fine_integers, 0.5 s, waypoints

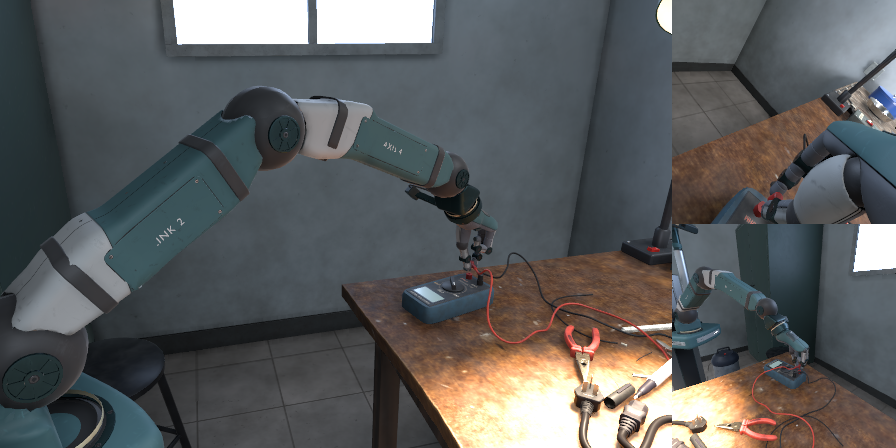R 762 -253 70, 7 7 -100, 88 -47 3, 0, tips 16 38 124, 17 57 125, 7 45 63. Camera -156 -484 485, 81 47 -35, 50 -86 0
76223,-25326,7030,-26716,-16065,-1482,0,1553,3793,12416,1719,5704,12547,652,4450,6306

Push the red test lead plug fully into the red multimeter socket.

76223,-25333,5987,-26753,-16045,-1447,35,1697,5285,11837,1894,4203,11947,646,4351,6422
